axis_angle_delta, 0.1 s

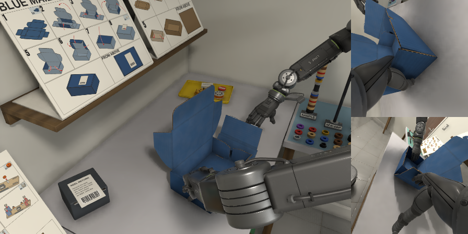R 463 -220 870, 4 3 -100, 33 94 4, 81, tips 12 -23 96, 18 100 99, 3 101 99, -10 101 96, -24 98 77. L 546 162 778, 40 12 -91, -9 99 9, 9, tips 13 -36 103, 17 -56 104, 3 -60 105, -10 -58 103, -23 -64 92. Base. Camera 214 721 1507, 48 -69 -54, -82 -57 0

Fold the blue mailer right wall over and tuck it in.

right position: 1.7 4.6 1.5; rotation: 0.15 -0.78 0.61 5.9; thumb: 0.0 0.5 0.3; index: 0.0 -1.5 0.6; middle: 0.0 -1.3 0.6; ring: 0.0 -1.2 0.6; little: 0.0 -0.9 0.8
left position: 0.0 0.2 -0.6; rotation: 0.74 0.66 0.15 0.6; gripper: 0.0; thumb: 0.1 -0.3 -0.1; index: 0.1 0.1 0.0; middle: 0.0 -0.1 0.0; ring: 0.0 0.2 0.0; little: 0.0 0.0 0.0
base: 0.0 0.0 0.0
